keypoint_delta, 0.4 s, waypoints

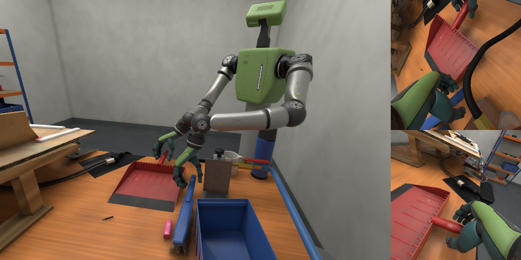R -133 426 761, -5 93 -37, -99 0 14, 44, tips 15 18 125, 21 76 125, 4 77 125, -12 77 122, -27 79 109. L 9 410 562, 35 88 -31, 91 -41 -11, 44, tips 15 -18 124, 21 -76 125, 4 -77 125, -12 -77 122, -27 -79 109. Camera 477, 2 34 94, 100 -5 0

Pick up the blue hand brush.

R500500500487500502512500499t500507500i500493500m500493500r500493500l500493500 L500500500490504501510495499t500495500i500507500m500507500r500507500l500505500
